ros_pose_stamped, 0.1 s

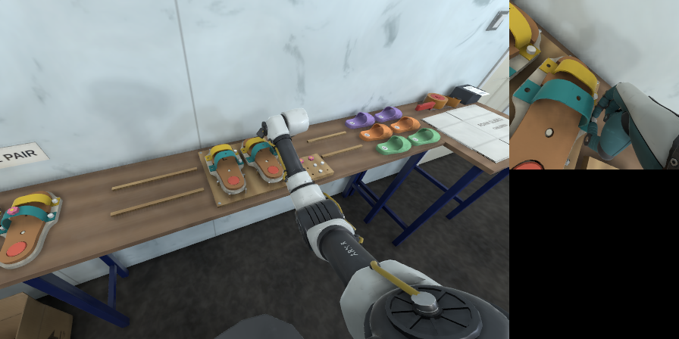R 633 -465 41, -2 -11 -99, 98 -18 0, 3, tips 17 32 107, 19 55 108, 7 45 64, -10 42 57, -22 42 52. Base. Head -30 40. Camera 113 -46 583, 60 -38 -71, -49 -87 5
pose: {position: {x: 0.6327, y: -0.4649, z: 0.0410}, orientation: {x: 0.767, y: 0.639, z: -0.041, w: 0.037}}
gripper: {position: 0.0028}
thumb: {thumb_x: 0.0173, thumb_y: 0.0320, thumb_z: 0.1066}
index: {index_x: 0.0186, index_y: 0.0550, index_z: 0.1081}
middle: {middle_x: 0.0068, middle_y: 0.0446, middle_z: 0.0641}
ring: {ring_x: -0.0104, ring_y: 0.0424, ring_z: 0.0575}
little: {little_x: -0.0219, little_y: 0.0415, little_z: 0.0523}
base: {forward: 0.0000, left: 0.0000, turn_left: 0.000}
head: {pan: -0.518, tilt: 0.698}

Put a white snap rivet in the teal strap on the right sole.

pose: {position: {x: 0.6331, y: -0.4648, z: 0.0382}, orientation: {x: 0.767, y: 0.639, z: -0.041, w: 0.038}}
gripper: {position: 0.0000}
thumb: {thumb_x: 0.0169, thumb_y: 0.0333, thumb_z: 0.1055}
index: {index_x: 0.0196, index_y: 0.0506, index_z: 0.1057}
middle: {middle_x: 0.0068, middle_y: 0.0447, middle_z: 0.0642}
ring: {ring_x: -0.0106, ring_y: 0.0417, ring_z: 0.0580}
little: {little_x: -0.0216, little_y: 0.0416, little_z: 0.0524}
head: {pan: -0.515, tilt: 0.699}
